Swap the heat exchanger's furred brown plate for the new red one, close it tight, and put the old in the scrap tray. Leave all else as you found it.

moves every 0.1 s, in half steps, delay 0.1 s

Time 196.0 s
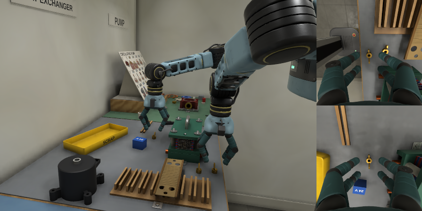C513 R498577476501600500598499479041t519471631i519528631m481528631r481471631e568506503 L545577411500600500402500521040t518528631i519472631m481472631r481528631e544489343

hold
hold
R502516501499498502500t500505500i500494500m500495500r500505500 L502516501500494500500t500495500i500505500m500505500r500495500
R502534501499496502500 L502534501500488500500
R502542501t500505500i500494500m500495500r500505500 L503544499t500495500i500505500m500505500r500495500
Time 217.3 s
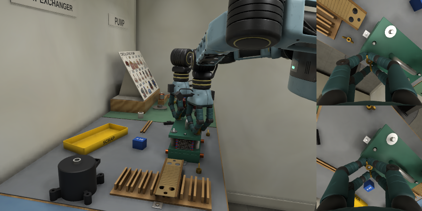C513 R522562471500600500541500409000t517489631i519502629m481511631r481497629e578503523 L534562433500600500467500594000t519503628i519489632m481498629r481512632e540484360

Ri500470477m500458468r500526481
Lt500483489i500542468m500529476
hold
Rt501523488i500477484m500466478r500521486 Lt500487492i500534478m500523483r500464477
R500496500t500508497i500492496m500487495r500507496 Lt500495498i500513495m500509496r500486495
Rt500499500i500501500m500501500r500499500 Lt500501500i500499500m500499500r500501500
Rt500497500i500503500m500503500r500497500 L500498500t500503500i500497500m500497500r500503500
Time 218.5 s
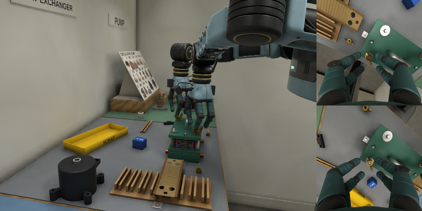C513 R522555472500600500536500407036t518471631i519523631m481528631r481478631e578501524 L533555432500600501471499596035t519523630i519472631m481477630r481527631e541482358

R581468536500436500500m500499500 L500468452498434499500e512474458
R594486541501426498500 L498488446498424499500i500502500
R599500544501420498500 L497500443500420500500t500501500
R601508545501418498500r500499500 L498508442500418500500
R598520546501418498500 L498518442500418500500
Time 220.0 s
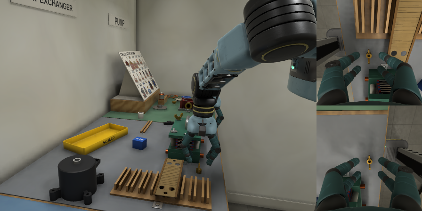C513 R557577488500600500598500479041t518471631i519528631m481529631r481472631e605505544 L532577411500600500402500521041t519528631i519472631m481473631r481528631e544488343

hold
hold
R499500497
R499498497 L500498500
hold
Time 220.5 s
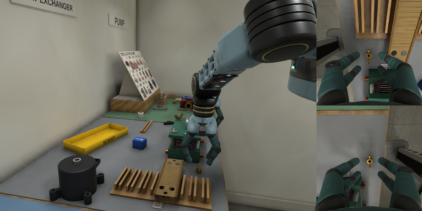C513 R556577488500600500598500479041t518471631i519528631m481529631r481472631e605505544 L532577411500600500402500521041t519528631i519472631m481473631r481528631e544488343

hold
hold
R504518497500496500500t500504500i500495500m500496500r500505500 L503516499499496502500t500495500i500505500m500504500r500495500
R504534497499494502500 L505534498499494502500
R504544497t500504500m500495500r500505500 L505542498500494500500t500495500r500495500
R503538499t500504500i500496500m500496500r500505500e492508493 L504540497t500495500i500505500m500504500r500495500
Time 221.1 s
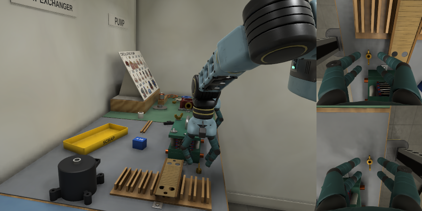C513 R556580487500600500598500481035t518474631i519525631m481526631r481475631e605506544 L532579411500600500402500519034t519525631i519475631m481475631r481525631e543489344

R504526497t500504500i500496500m500496500r500505500 L501526498t500495500m500504500r500495500
Rt500504500i500496500m500496500r500505500 Lt500495500i500504500r500495500
R503502499t500504500i500496500m500496500r500505500 Lt500495500i500504500m500504500r500495500
Rt500504500i500496500m500496500r500505500 Lt500495500i500504500m500504500r500495500
Rt500504500i500496500m500496500r500505500 L503498499t500495500i500504500r500495500
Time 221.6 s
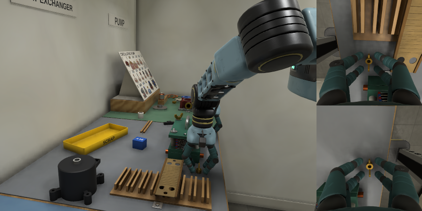C513 R556585487500600500598500482023t518480631i519519631m481520631r481482631e604507543 L532585411500600500402500518021t519517631i519480631m481480631r481518631e543492345

Rt500504500i500496500m500496500r500505500 Lt500495500i500504500m500504500r500495500
Rt500504500i500496500m500496500r500505500 Lt500495500i500504500r500495500
Rt500504500i500496500m500496500r500505500 Lt500495500i500504500m500504500r500495500
Rt500504500i500496500m500496500r500505500 Lt500495500i500504500r500495500
Rt500504500i500496500m500496500r500505500 Lt500495500i500504500m500504500r500495500
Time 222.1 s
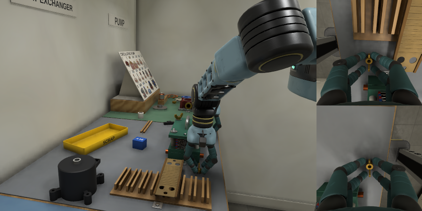C513 R556585487500600500598500482011t518486631i519514631m481515631r481489631e604507543 L532585411500600500402500518007t519509631i519486631m481485630r481511631e543492345

Rt500504500i500496500m500496500r500505500 Lt500496500i500504500r500495500
Rt500504500i500496500m500496500r500504500 Lt500499500i500499500m500504501r500496500
Rt500504500i500496500m500501500r500501499 Lr500499500
Rt501500500i500499500m500499500r500502499 Lt500495497i500507497m500504498r500495497
Rt500503498i500494497m500492497r500509496 Lt500491496i500514495m500510495r500488494
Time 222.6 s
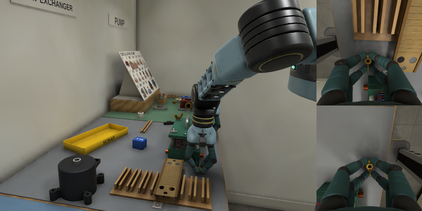C513 R556585487500600500598500482001t518491631i519509631m481511631r481493632e604507543 L532585411500600500402500518003t519506632i519487631m481489632r481506632e543492345

Rt500507496i500488494m500486494r500514493 Lt500489495i500518492m500515492r500483491
Rt500510495i500485492m500483492r500517491 Lr500485492
Rt500509496r500516492 L503498499
R501490498 L503488499
R501474498500494500500 L501472498500494500500
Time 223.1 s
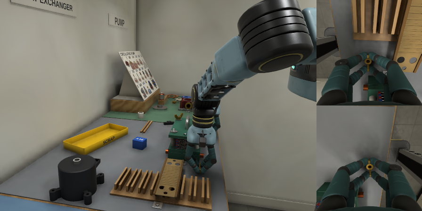C513 R556585487500600500598500482000t518492630i519508630m481510631r481495631e604507543 L532585411500600500402500518000t519504631i519489631m481490630r481505631e543492345

R501440498500474500500 L501436498500472500500
R503406499500452500500 L503404499500450500500
R504384497500438500500 L503380499500434500500
R502378497501432498500 L502374501500428500500e513444485
R496384491501428498500 L494380510500426500500e510442499
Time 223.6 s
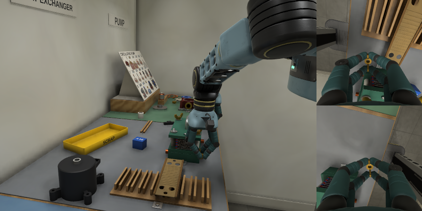C513 R556571487499600500600501505000t518492630i519508630m481510631r481495631e606502545 L532570411500600500400500493000t519504631i519489631m481490630r481505631e545486341

R487396481501424498500 L483396527498422499500
R472420464500422500500 L463424553498422499500
R458446444500422500500 L448454576501422498500
R447472427500422500500 L436478593500426500500
R440490418500424500500e410492440 L433494598502428501500
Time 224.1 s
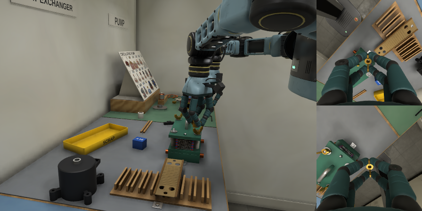C513 R552550482500600500581500558000t518492630i519507630m481510631r481495631e599496542 L527550419500600499421500439000t519504631i519489631m481490630r481505631e544476347

R446510424500434500500e421500440 L442514587502440501500
R459526438499448502500 L456526567502454501500
R478524462499470502500 L476524539501472503500
R492514482
hold
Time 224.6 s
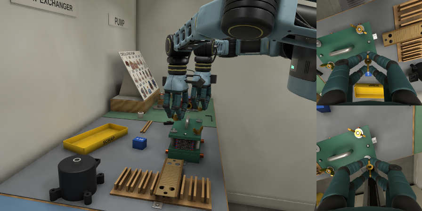C513 R541552467501600500547500588000t518492630i519507630m481510631r481495631e584496531 L514552436501600499453500412000t519504631i519489631m481490630r481505631e541479367

hold
L501500498
hold
hold
hold
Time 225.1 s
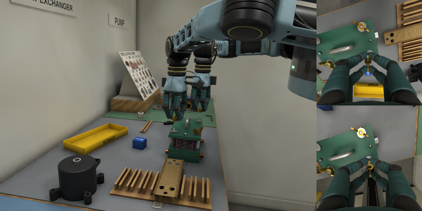C513 R541553467500600500546500589000t518492630i519507630m481510631r481495631e583497531 L514553437500600500455500411000t519504631i519489631m481490630r481505631e541479367

hold
hold
R505514498 L501514494
R505528498 L500530491
R504532497 L501532494
R502524497 L502526497
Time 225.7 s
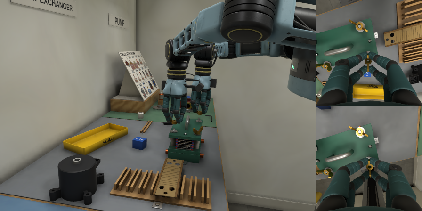C513 R541556467500600500546500589000t518492630i519507630m481510631r481495631e583498531 L514556436500600499454499411000t519504631i519489631m481490630r481505631e540481367

R502518497 L503518499
R503514499 L503514499
R503512499 L503512499
R503510499 L503510499
R503508499 L501508498
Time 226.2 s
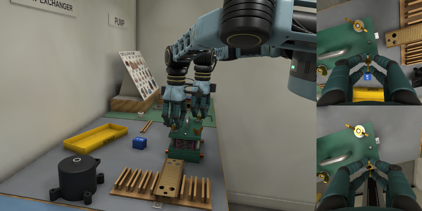C513 R541560467500600500546500589000t518492630i519507630m481510631r481495631e583500530 L514560436500600499454500411000t519504631i519489631m481490630r481505631e540483368

R503504499500504500500 L501504498502504501500t500491496m500515492r500486493
R503502499500524500500 L501502498502524501500
R503502499500552500500 L501502498500552500500
R503502499500584500500 L500502500500584500500
R503502499500606500500 L500502500500608500500
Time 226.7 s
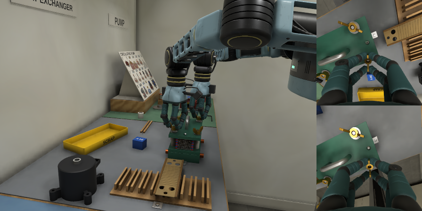C513 R541561467500600500562500579000t518492630i519507630m481510631r481495631e583500530 L514560436500600500438500421000t519504631i519489631m481490630r481505631e540484367

R502502501500620500500 L502502501500620500500
R502502501500624500500 L502502501500624500500
R503502502500618500500e499506497 L502502501500618500500
R503502502501606498500 L502502501500606500500
R504502500501572498500 L503502499500572500500
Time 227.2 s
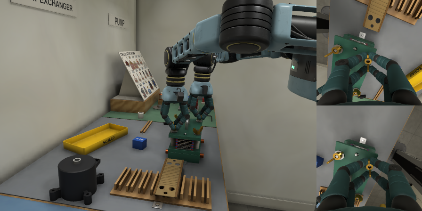C513 R541561467500600499600500503000t518492630i519507630m481510631r481495631e584502530 L514560437500600500400500498000t519504631i519489631m481490630r481505631e540486367

hold
hold
hold
hold
R504498500495502502500t500504498i500493497m500492496r500508496 L504498497504502500500t500496498i500508497m500508497r500493497
R503496502489502503500t500501500i500501500m500501500r500501500 L506496497513502498500t500499500i500499500m500499500r500499500
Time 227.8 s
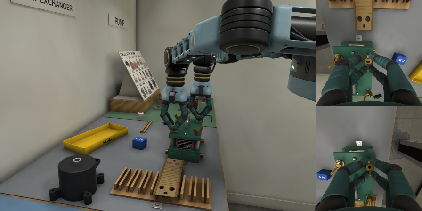C513 R541561467500600500598500480000t518492630i519507630m481510630r481495631e584503530 L514561437500600500402500520000t519504631i519489631m481490630r481505631e540487367

R505494503479500504500t500498500i500502500m500502500r500498500 L506494494523500497500t500502500i500498500m500498500r500502500
R505492503471500507500t500496500i500504500m500504500r500496500 L504492493531500494500t500504500i500496500m500496500r500504500
R506492506464500507500t500489500i500511500m500510500r500485499 L504494493537500491500t500513499i500490500m500490500r500511499
R506492506460500510500t500479500i500518501m500516500r500477499 L502492492540500490500t500523499i500481500m500480501r500524499
R503494506458500509500t500485501r500482500 L502494492542500491500t500519500i500487500m500486501r500519500e510524432
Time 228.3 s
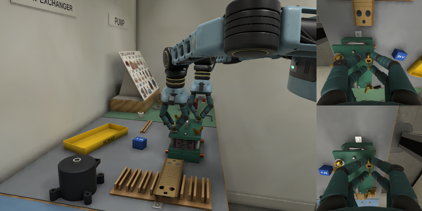C513 R541560467497598483598500479009t518486630i519512630m481515631r481489631e591504536 L514560437503599517402500521010t519511631i519485631m481485630r481511631e540489358

R502496505460500510500r500490500 L499494490542500491500t500510500m500492500r500511500
R501494507463500509500i500505500 L500496491539500492500
R504496505468500507500 L497496494533500494500
R515496494479500504500 L491496504521500496500
R526498487489500503500 L479498513
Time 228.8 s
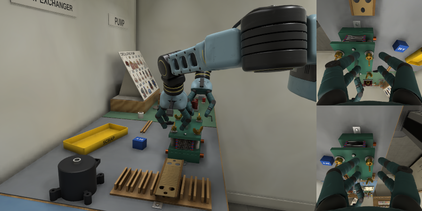C513 R541558468491589455598500479040t518471631i519528631m481528631r481472631e604506543 L514558436509589545402500521040t519528631i519472631m481472631r481528631e543494344

R535500490 L468498507
R542502503 L461500496
R545500505 L458500493
R547498499 L460500498
R539498483t501503499 L465500513i500504500
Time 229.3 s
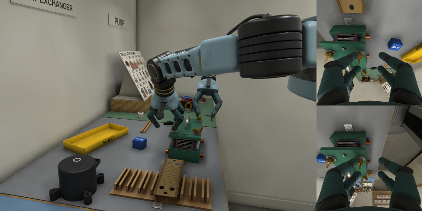C513 R548558467489587451598501479043t518469632i519528631m481528631r481472631e611505546 L507558437511587548402500521044t519528631i519468631m481472631r481528631e543497347

R528500470 L475498527i500505500
R513500457t500503499 L491498541i500506500
R498500451t500503500 L504500546i500506499
R484500452e448510478 L521500544
R471500458 L534500537i500503499
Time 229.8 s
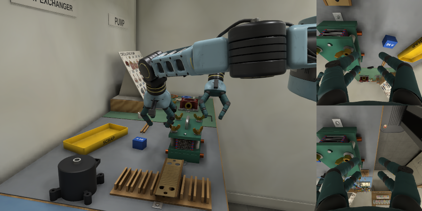C513 R553558461489587451598500479040t519472631i519528631m481528631r481472631e609506545 L502558443511587548402500521040t519528631i519472631m481472631r481528631e541498355

R464500470t499500500 L544498524
R459498484t499498500 L548498513i500498501
R460500503 L544500495i500496501
R463500516t500496501 L539502480i500494501
R477500533t500495501 L524502465i500493501
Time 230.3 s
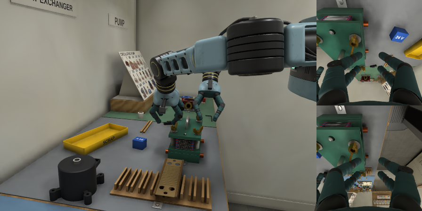C513 R546558456490587451598500479037t518475630i519528631m481528631r481472631e600508541 L510558448510587548402500521035t519528631i519477630m481472631r481528631e541497355

R490500542 L513500457i500493501
R509500546t500496500 L497500452i500493501
R523500545 L484500452
R535500536 L470500460i500496501
R543500526 L461500471i500499501
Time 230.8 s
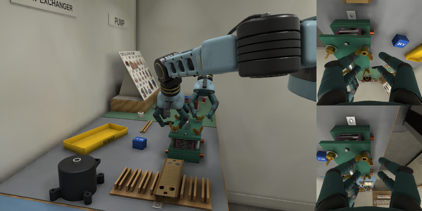C513 R544558464489587451598500479043t518469631i519528631m481528631r481472631e605506544 L512558440510587549402500521043t519528631i519469631m481472631r481528631e543496347

R545500509t501502500 L458498490i500502500
R544500495t501504500 L460498503500500500500i500504500
R536500477 L468498521i500506499
R525500464t500505500 L480498532i500508499
R510500453t500505500 L494500543i500509499
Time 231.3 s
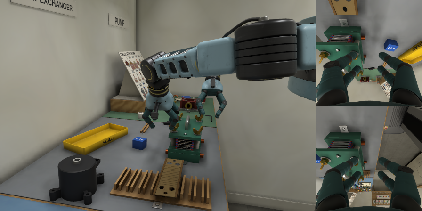C513 R552559466489587451598501479043t519469631i519528631m481528631r481472631e613505547 L503558438511587549402501521047t519528631i519465632m481472631r481528631e542498350

R495500451 L507500545i500509499
R480498454 L524500543i500508499
R469498462t499501499 L537500537i500504499
R462498474 L545498523i500500499e498490503
R457500487t499498500 L548498509i500497500
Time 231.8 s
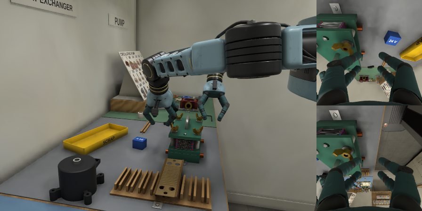C513 R551559457490587451598500479037t519475631i519528631m481528631r481472631e605508543 L505559447511587548402500521036t519528631i519477630m481472631r481528631e541498357

R460500505t499496501 L543500490i500495501
R468500521t500495501 L536500477i500493501
R480500535t500495501 L523502463i500492502
R494500543t500495500 L509502455i500492502
R513500546t500496500 L492500452i500493501
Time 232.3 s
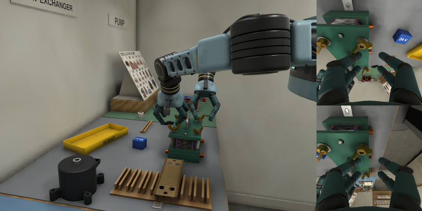C513 R543559459490587451598500480039t518473631i519528631m481528631r481472631e601508541 L513558445510587549402500521037t519528631i519475630m481472631r481528631e541496351

R527500542 L480500454i500495501
R537500532t501499500 L468500464i500497500
R541500521 L462500474
R533500511t501502500 L471498486i500502499
Rt501504500 Li500505499
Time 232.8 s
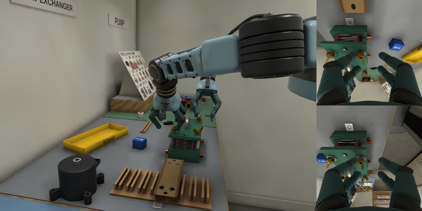C513 R547559467489587451598501479045t518467631i519528631m481528631r481472631e610506546 L508559436511587549402500521047t519528631i519465632m481472631r481528631e543496346

Rt500505500 Li500507499
Rt500505500 Li500507499
Rt500505500 Li500508499
Li500508499
R507498495 L496498503i500508499
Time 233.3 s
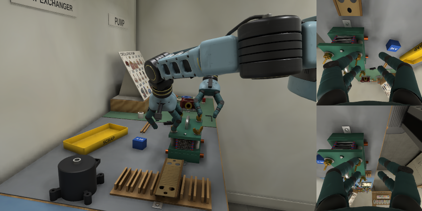C513 R549559468489587451598500479041t519471631i519528631m481528631r481472631e612505546 L506559436511587549402500521044t519528631i519468631m481472631r481528631e543497347

R520498488 L483498509
R529500482 L476500519i500506500
R528500470t499503499e494498499 L477500528i500506500
R517500461 L488500537
R501500453 L503500543
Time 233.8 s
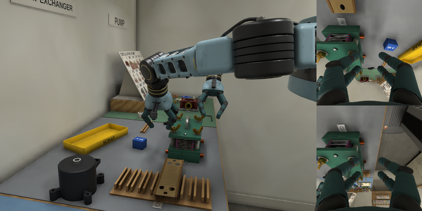C513 R553559465489587451598500479040t519472631i519528631m481528631r481472631e612505546 L502559439511587549402500521040t519528631i519473631m481472631r481528631e542497351

R485500453 L518498545
R472498457t499500500 L533500539i500499500
R463498468t500499500 L543500526i500497500
R459498484t500497500 L546500512i500496500
R459500500 L545500498i500494500
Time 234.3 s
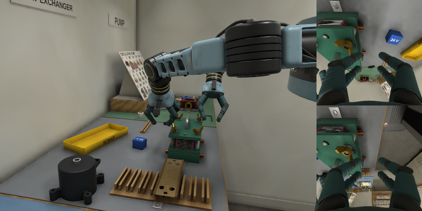C513 R549559456490587451598500479037t518475630i519528631m481528631r481472631e603508542 L506559448510587548402500521035t519528631i519478631m481472631r481528631e540497357

R465500517t500495501 L538500482i500493501
R476500530t500495501 L528500467i500492501
R491500541 L515500458i500492501
R507500545t500496501 L500500452i500493501
R520500546 L484500452
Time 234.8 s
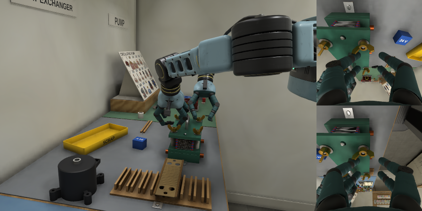C513 R542559460490587451598500479040t518472631i519528631m481528631r481472631e602508542 L513559444510587549402500521040t519528631i519473631m481472631r481528631e542496350

R533500539t501499500 L471500458
R542500528 L461500471
R546500512t501502499 L457498487i500502500
R544500495t500504499 L460498503i500504499e493502528
R537500479 L467498518i500506499e489498540
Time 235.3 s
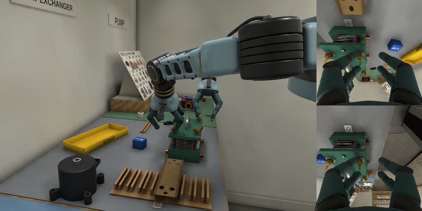C513 R549559468489587451598501479045t519467631i519528631m481528631r481472631e611505546 L507559436511587549402500521047t519528631i519465632m481472631r481528631e543497347

R526500466t500505500e489500496 L478500531i500508499
R511500456e472508489 L491500541i500508499
R495498451t500504500 L507498545i500509499
R484500452 L523500545i500508499
R471500458 L537498537
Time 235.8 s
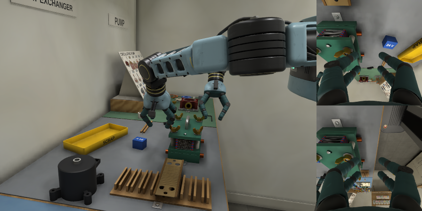C513 R553559461489587451598500479040t519472631i519528631m481528631r481472631e609506545 L502559443511587548402501521041t519528631i519471631m481472631r481528631e541497355

R461498471 L544498524i500500501
R458498485t499499500 L548500509i500497501
R460500503t499497500 L543500492i500495501
R466500520t499496501 L536500477i500493501
R479500534t500495501 L524500465i500492501
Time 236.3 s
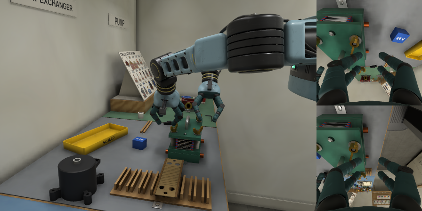C513 R545559456490587451598500479036t518476630i519528631m481528631r481472631e600509541 L510559448510587549402500521035t519528631i519477630m481472631r481528631e541495355

R494500543 L511500456i500492501
R511500545t500496500 L494500453i500493501
R525500541 L479500456
R528500532504496500500t501498500 L476500466496496500500
R515502518514488499500t501500500 L487502479487488499500
